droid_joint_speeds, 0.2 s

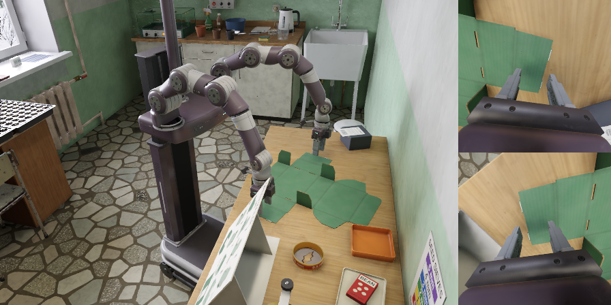R joints -1 50 33 70 12 27 -9, 498 -160 47, -1 9 -100, 0 100 9, 54. L joints 20 60 17 73 10 31 -29, 501 330 46, 1 -9 -100, 1 100 -9, 54. Torso joints 787. Base. Camera 1059 -1065 947, -53 67 -52, 80 60 -5

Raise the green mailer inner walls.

[0.01, 0.00, 0.01, 0.01, 0.00, -0.01, -0.02, 0.43, 0.01, -0.01, 0.01, 0.01, -0.01, -0.04, -0.01, 0.43, 0.000, 0.000, 0.000, 0.00]
